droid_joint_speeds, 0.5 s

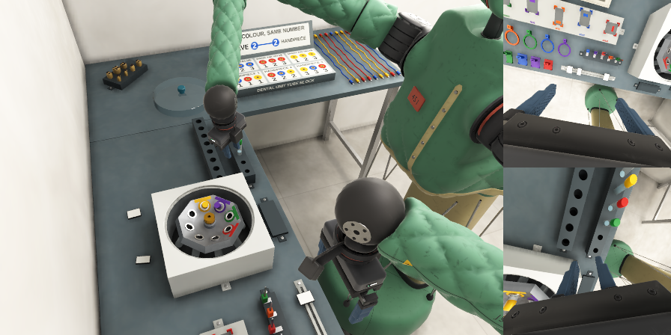R joints 111 42 -121 117 -77 79 -54, 644 -183 165, -16 -13 -98, -83 -52 21, 31. L joints 109 71 -94 123 103 -99 52, 609 377 350, 0 0 -100, 0 -100 0, 110. Torso joints 683. Base. Camera 853 607 947, -23 -65 -73, -95 31 2

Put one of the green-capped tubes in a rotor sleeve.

[0.06, 0.52, -0.11, 0.34, -0.38, -0.20, 0.16, 0.72, -0.01, 0.00, 0.00, -0.01, -0.01, 0.01, -0.01, 0.00, 0.003, 0.000, 0.000, 0.000]
